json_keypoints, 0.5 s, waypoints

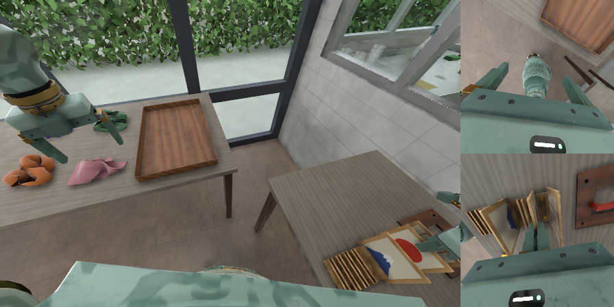R 246 -519 929, 0 -1 -100, 37 -93 1, 4. L 349 364 1137, 0 0 -100, 57 -82 0, 110. Base. Camera 128 6 1415, 64 5 -77, 8 -100 0
{"right": {"points": [246.0, -518.0, 1049.2, 241.6, -507.9, 929.1, 250.3, -530.1, 929.3]}, "left": {"points": [349.2, 364.5, 1256.5, 386.1, 310.8, 1136.6, 311.8, 417.6, 1136.4]}, "base": [0.0, 0.0, 0.000]}

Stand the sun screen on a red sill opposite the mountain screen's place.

{"right": {"points": [246.4, -518.3, 1143.4, 242.7, -510.0, 1023.3, 250.0, -528.6, 1023.5]}, "left": {"points": [348.8, 364.7, 1256.2, 385.4, 311.0, 1136.2, 312.1, 418.3, 1136.2]}, "base": [-0.1, 0.0, 0.000]}
